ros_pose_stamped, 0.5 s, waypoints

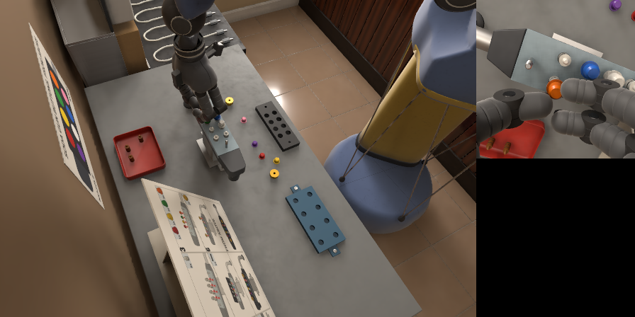R 549 -748 154, -1 6 -100, 44 89 5, 2, tips 0 -14 159, 15 14 161, -15 7 158. Base. Camera 992 -527 769, -49 -12 -86, -34 94 6
pose: {position: {x: 0.5495, y: -0.7477, z: 0.1539}, orientation: {x: -0.228, y: -0.973, z: -0.027, w: 0.009}}
gripper: {position: 0.0021}
thumb: {thumb_x: 0.0000, thumb_y: -0.0143, thumb_z: 0.1589}
index: {index_x: 0.0152, index_y: 0.0135, index_z: 0.1609}
middle: {middle_x: -0.0152, middle_y: 0.0071, middle_z: 0.1580}
base: {forward: 0.0000, left: 0.0000, turn_left: 0.000}

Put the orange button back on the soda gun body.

pose: {position: {x: 0.5495, y: -0.7477, z: 0.1479}, orientation: {x: -0.227, y: -0.974, z: -0.025, w: 0.009}}
gripper: {position: 0.0000}
thumb: {thumb_x: 0.0000, thumb_y: -0.0102, thumb_z: 0.1567}
index: {index_x: 0.0152, index_y: 0.0070, index_z: 0.1577}
middle: {middle_x: -0.0152, middle_y: 0.0077, middle_z: 0.1578}
base: {forward: -0.0002, left: -0.0001, turn_left: 0.000}
